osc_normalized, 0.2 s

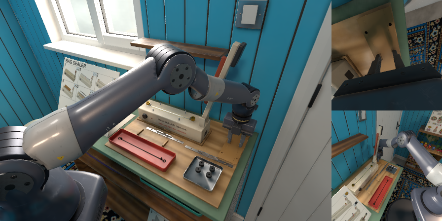R 382 -557 27, 0 0 -100, -54 -84 0, 35. Base. Camera -168 -311 600, 81 4 -59, 1 -100 -6

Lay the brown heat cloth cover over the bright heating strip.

[-0.050, 0.032, 0.113, 0.003, 0.000, -0.117, 0.53, 0.000, 0.000, 0.000]
